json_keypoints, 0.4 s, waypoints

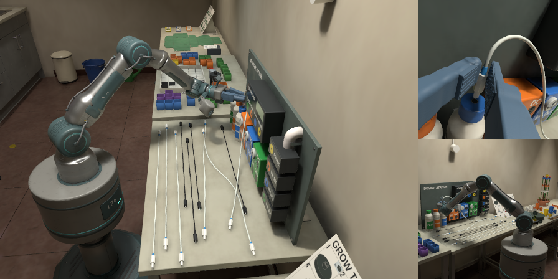R 602 489 229, 99 -10 -1, -10 -99 0, 11. Base. Camera 821 -759 849, -24 79 -56, 96 30 1
{"arm": {"points": [482.7, 501.9, 229.9, 603.7, 504.9, 228.5, 600.4, 473.7, 228.6]}, "base": [0.0, 0.0, 0.000]}

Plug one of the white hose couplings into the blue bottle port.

{"arm": {"points": [482.6, 502.7, 217.9, 603.0, 498.9, 216.5, 600.6, 478.7, 216.5]}, "base": [0.1, -0.9, 0.000]}
